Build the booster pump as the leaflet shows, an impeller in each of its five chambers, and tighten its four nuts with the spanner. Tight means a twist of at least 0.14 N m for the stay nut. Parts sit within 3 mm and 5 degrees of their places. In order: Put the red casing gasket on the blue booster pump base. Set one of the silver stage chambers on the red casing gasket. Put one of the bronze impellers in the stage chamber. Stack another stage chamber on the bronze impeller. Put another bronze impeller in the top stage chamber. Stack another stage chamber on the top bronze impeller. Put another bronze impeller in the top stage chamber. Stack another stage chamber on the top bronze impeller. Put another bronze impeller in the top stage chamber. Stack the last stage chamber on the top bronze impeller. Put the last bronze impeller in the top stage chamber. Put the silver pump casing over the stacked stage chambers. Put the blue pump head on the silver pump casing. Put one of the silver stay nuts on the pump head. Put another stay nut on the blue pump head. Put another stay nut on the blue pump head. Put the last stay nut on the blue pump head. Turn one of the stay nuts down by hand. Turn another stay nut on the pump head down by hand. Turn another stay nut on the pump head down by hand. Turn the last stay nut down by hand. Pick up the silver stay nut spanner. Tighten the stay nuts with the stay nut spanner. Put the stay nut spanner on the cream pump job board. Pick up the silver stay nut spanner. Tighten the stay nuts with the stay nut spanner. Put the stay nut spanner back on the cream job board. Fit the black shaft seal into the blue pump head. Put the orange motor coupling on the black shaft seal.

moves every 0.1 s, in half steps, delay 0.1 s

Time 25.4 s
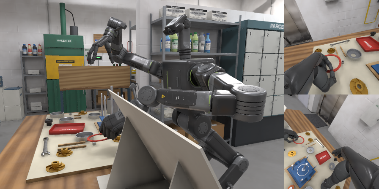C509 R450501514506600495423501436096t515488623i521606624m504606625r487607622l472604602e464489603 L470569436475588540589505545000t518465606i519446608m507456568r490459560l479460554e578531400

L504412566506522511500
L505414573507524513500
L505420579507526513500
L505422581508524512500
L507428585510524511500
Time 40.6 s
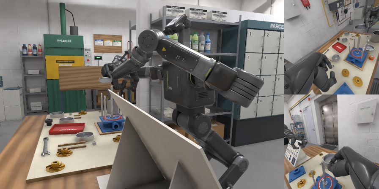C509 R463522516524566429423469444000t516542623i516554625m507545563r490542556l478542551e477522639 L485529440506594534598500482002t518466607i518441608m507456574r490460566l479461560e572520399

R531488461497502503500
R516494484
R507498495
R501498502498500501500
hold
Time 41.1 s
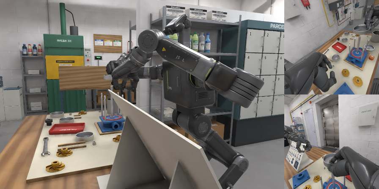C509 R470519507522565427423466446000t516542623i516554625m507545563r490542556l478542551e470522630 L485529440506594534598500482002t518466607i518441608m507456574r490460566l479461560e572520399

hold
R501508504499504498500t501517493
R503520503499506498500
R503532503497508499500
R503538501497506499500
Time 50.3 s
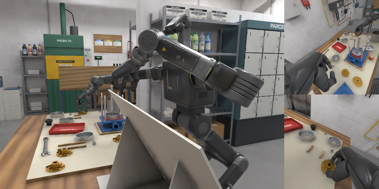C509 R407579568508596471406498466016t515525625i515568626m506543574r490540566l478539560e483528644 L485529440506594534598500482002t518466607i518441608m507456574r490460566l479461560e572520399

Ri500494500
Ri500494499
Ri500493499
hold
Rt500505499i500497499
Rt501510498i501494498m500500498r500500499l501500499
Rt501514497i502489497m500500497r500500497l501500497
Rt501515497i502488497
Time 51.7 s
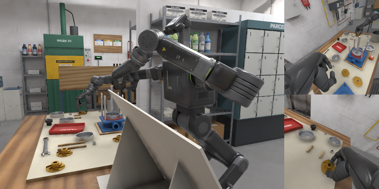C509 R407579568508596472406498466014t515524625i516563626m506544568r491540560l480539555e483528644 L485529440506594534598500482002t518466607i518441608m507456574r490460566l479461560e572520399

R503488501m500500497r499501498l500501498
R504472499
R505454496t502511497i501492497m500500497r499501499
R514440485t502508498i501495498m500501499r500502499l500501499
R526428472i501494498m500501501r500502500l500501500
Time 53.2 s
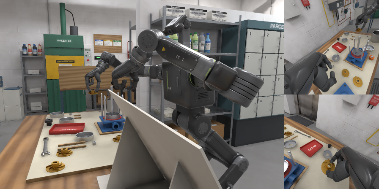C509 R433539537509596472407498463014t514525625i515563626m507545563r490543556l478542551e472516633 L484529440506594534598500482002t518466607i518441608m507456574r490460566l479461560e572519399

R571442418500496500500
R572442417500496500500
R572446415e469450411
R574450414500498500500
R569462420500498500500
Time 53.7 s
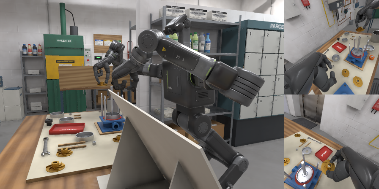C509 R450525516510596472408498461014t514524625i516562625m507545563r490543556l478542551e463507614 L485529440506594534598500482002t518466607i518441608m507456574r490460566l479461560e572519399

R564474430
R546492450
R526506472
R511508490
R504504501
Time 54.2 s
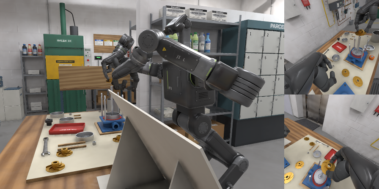C509 R463521501510596473408499460014t514524625i516562625m507545563r490543556l478542551e460500597 L485529440506594534598500482002t518466607i518441608m507456574r490460566l479461560e572519399

R503500503500498500500
hold
hold
R501496502
R501498502500504500500
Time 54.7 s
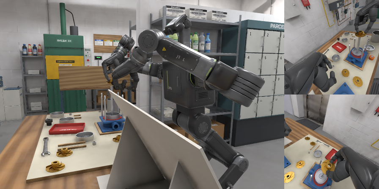C509 R463522501511596473409499459014t514524625i516562625m507545563r490543556l478542551e460501597 L485529440506594534598500482002t518466607i518441608m507456574r490460566l479461560e572519399

R501500502500508500500
R501504504500512500500
R501504504500516500500
R501508504500516500500
R501514502499514498500
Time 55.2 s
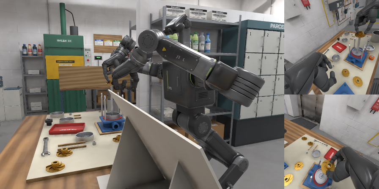C509 R463523500508596472405499468014t514524625i516562625m507545563r490543556l478542551e460500595 L485529440506594534598500482002t518466607i518441608m507456574r490460566l479461560e572519399

R501522502
R501530502500504500500
R501540502e497516503
R501556504e497524503
R501568504e496534506
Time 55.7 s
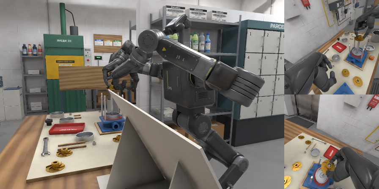C509 R463531500507596472404499473014t514524625i516562625m507545563r490543556l478542551e459502594 L485529440506594534598500482002t518466607i518441608m507456574r490460566l479461560e572519399

R501576502e495542504
R501580504e496544506
R501580504
R501572504
R501560502
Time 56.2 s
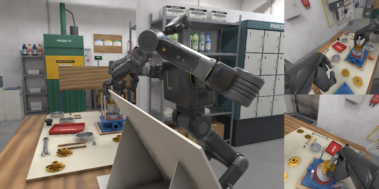C509 R463550500507596472404499473014t514524625i516562625m507545563r490543556l478542551e458512596 L485529440506594534598500482002t518466607i518441608m507456574r490460566l479461560e572519399

R501546504
R503536503
R503526501
R501520502
R501510502
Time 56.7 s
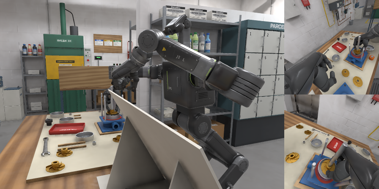C509 R463560500507596472404499473014t514524625i516562625m507545563r490543556l478542551e458519596 L485529440506594534598500482002t518466607i518441608m507456574r490460566l479461560e572519399

hold
hold
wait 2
R501498504
hold
hold
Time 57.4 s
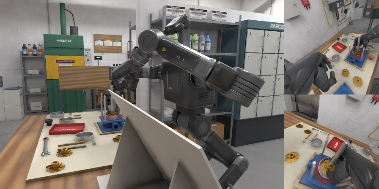C509 R463561500507596472404499473014t514524625i516562625m507545563r490543556l478542551e458520596 L485529440506594534598500482002t518466607i518441608m507456574r490460566l479461560e572519399

R501498504t502514497i501491497r500500501
Rt502509498i500496499m500501503r499500503l500499501
Rt501504499i499503500m500497506r500496506l501499504
Rt501502499i499505500m500499506r500497508l501498505
Rt501502500i500504500
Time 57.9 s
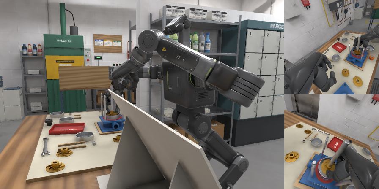C509 R463562501507596472404499473014t514525625i515564625m507544566r490542559l478541553e458520596 L485529440506594534598500482002t518466607i518441608m507456574r490460566l479461560e572519399

Rm500500503r500500504
Rm500500502l500500502
Rm500500502
Ri500499500m500500502l500500502
Rm500500502
Rm500500502
R501496502m499501502l500499501
R501484502
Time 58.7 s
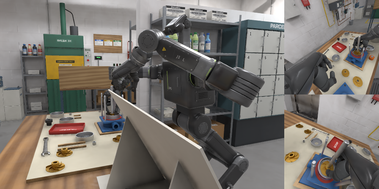C509 R463561501507596472404499473014t515527625i515567625m507543573r490540566l478540559e458520597 L485529440506594534598500482002t518466607i518441608m507456574r490460566l479461560e572519399

R501468502
R501442504e500460500
R501418504
R501394502
R501384502
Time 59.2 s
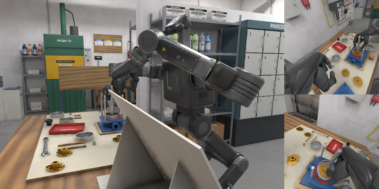C509 R463552501507596471404499473014t515527625i515567625m506544574r490540566l478539559e458514596 L485529440506594534598500482002t518466607i518441608m507456574r490460566l479461560e572519399

R493380505
R478392510t500497500i499502500e510442505
R444428522502498499500t500492500i499508500
R411470531t500486500i500513500
R393506538501498502500t500483500i500517500
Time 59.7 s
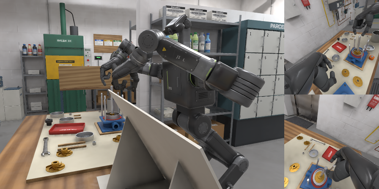C509 R458526502507596472404499472018t515524625i515570625m506544574r490540566l478539559e460501597 L485529440506594534598500482002t518466607i518441608m507456574r490460566l479461560e572519399

R391526539501498502500t500482500i500518500
R392540536501498504500t500482500i500518500
R396546535501498504500t500487500
R400554535501498504500e504534530
R404558534501498502500e504532524
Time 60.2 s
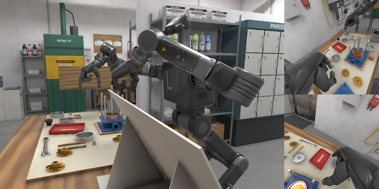C509 R432533510507596474405499470058t515498625i515597626m506544574r490540566l478539559e460509607 L485529440506594534598500482002t518466607i518441608m507456574r490460566l479461560e572519399

R406564533501498502500e503532514
R410568532501498504500
R415578530501498504500
R423586527501498504500
R439586520
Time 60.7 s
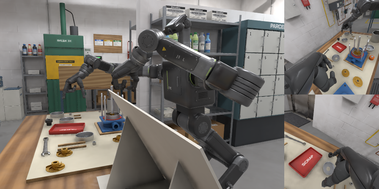C509 R409549518506597476405498468061t515495625i515598626m506544574r490540566l478539559e461517610 L485529440506594534598500482002t518466607i518441608m507456574r490460566l479461560e572519399

R457580515499498503500
R477564508
R489544506e503518501
R498520501e499504498
hold
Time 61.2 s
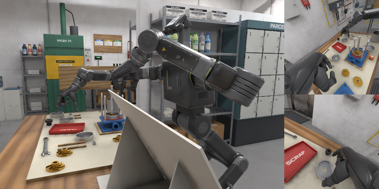C509 R399567521506597476406497466061t515495625i515598626m506544574r490540566l478539559e461526609 L485529440506594534598500482002t518466607i518441608m507456574r490460566l479461560e572519399

R503498501
hold
hold
R501512502
R501528502
R503542501
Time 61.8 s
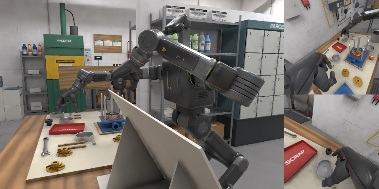C509 R398569521505597476406497467061t515495625i515598626m506544574r490540566l478539559e461526609 L485529440506594534598500482002t518466607i518441608m507456574r490460566l479461560e572519399

R501544502
R501538502
R501528502
R503514501501500502500
hold
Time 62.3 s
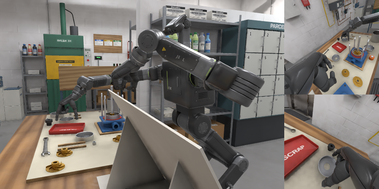C509 R398578521506597476406497467061t515495625i515598626m506544574r490540566l478539559e462531608 L485529440506594534598500482002t518466607i518441608m507456574r490460566l479461560e572519399

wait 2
Rt500501500i500498500
Rt500503500i500496500
Ri500496500
Rt500503500i500496500
Rt500503500i500496500
Ri500496500
Rt500502500i500496500
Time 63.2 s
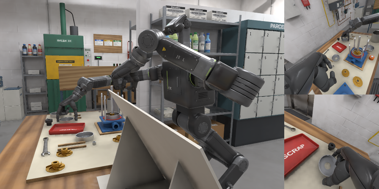C509 R399579521505597476406497467053t515500625i515592626m506544574r490540566l478539559e462531608 L485529440506594534598500482002t518466607i518441608m507456574r490460566l479461560e572519399

Rt500502500i500502500
hold
Rt500502500
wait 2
Rt501500500i500498500
Rt500505500i500493500m501500498r500500498l501500498
Rt500509500i500489501m501500497r500500497
Rt500509500i500490501m500500497r500500497l501501497
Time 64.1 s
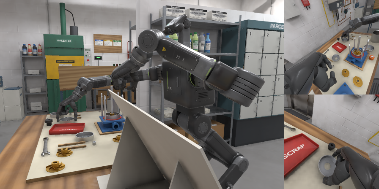C509 R399579521505597476406497467049t515503625i515590626m506544574r490540565l478539559e462531608 L485529440506594534598500482002t518466607i518441608m507456574r490460566l479461560e572519399

Rt501511500i501489500m500500497r500500497
Rm500500497r500500497l501501498
Rm500500497r500500497l500500498
Rt500511500m500500497r500500497l500500498
Rm500500497l500500498
Rm500500497r500501497l500501498
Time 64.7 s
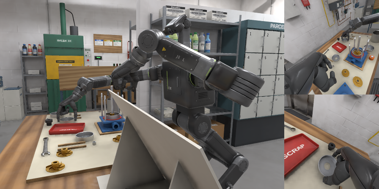C509 R399579521505597476406497467047t515505625i515588626m506544568r490540560l479540554e462531608 L485529440506594534598500482002t518466607i518441608m507456574r490460566l479461560e572519399

R501494502
R501486502m500500497l500501498
R501476502
R503464501m500501498r500501499
R504446501
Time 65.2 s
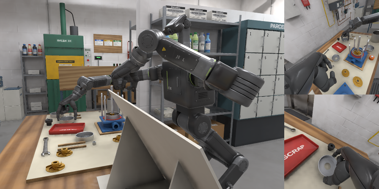C509 R398578521505597476406497467047t515505625i515588626m506544564r490541557l478541552e462530608 L485529440506594534598500482002t518466607i518441608m507456574r490460566l479461560e572519399

R508426499e496464501
R523410494t501511500r499501499l500501499e498458505
R548406487500498500500e498456507
R568406482e498460505
R577410479499496498500e499460504
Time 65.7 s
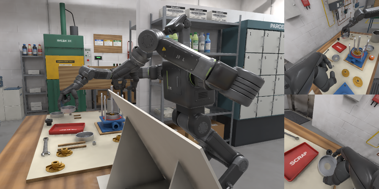C509 R403561520505597476406496466047t515505625i515589626m506545563r490542556l478542551e461523610 L485529440506594534598500482002t518466607i518441608m507456574r490460566l479461560e573519399

R583414477499496498500e500460500
R589418475
R592422474500496500500
R594426473
R596428472502496499500
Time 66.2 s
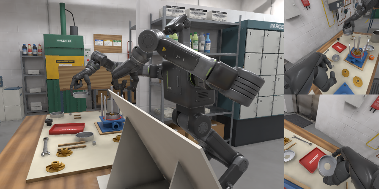C509 R423541514505597476407496464047t515505625i515589626m506545563r490542556l478542551e461513610 L485529440506594534598500482002t518466607i518441608m507456574r490460566l479461560e572519399

R598432472502496499500
R603438472499496498500e498454471
R603442472499496498500
R601450473
R594460473500496500500
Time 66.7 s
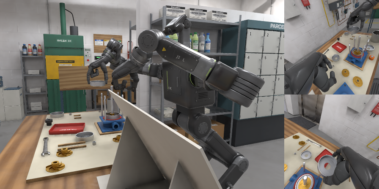C509 R447525507506597476408496462047t515505625i515589626m506545563r490542556l478542551e461503604 L485529440506594534598500482002t518466607i518441608m507456574r490460566l479461560e572519399

R576480480
R551502488
R527510497
hold
R503500503
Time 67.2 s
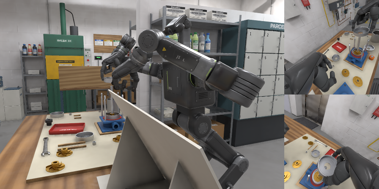C509 R463522502506597476408496460047t515505625i515589626m506545563r490542556l478542551e460498597 L485529440506594534598500482002t518466607i518441608m507456574r490460566l479461560e572519399

hold
hold
R500506500499502498500
R497516499497506497500
R498526501
R499530503
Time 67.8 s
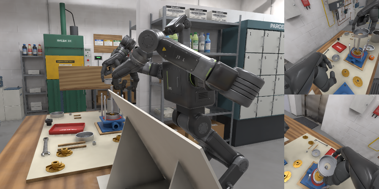C509 R463524501507597476408497462047t515505625i515589626m506545563r490542556l478542551e460499596 L485529440506594534598500482002t518466607i518441608m507456574r490460566l479461560e572519399

R501540504500502500500e497518503
R501552504e496522508
R501570504
R501580502
R501588502
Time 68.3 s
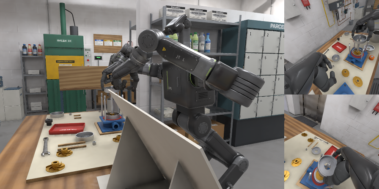C509 R463535501507597475407497463047t515505625i515589626m506545563r490542556l478542551e459505597 L485529440506594534598500482002t518466607i518441608m507456574r490460566l479461560e572519399

R501586504
R501578504
R501566504e499532504
R501548502
R503536503
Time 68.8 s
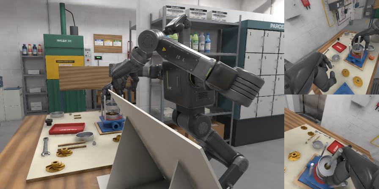C509 R463556501507597475407498463047t515505625i515589626m506545563r490542556l478542551e458517598 L485529440506594534598500482002t518466607i518441608m507456574r490460566l479461560e572519399

R503524501t502511500i500490500r500501500
R501518504
R501508502
hold
hold
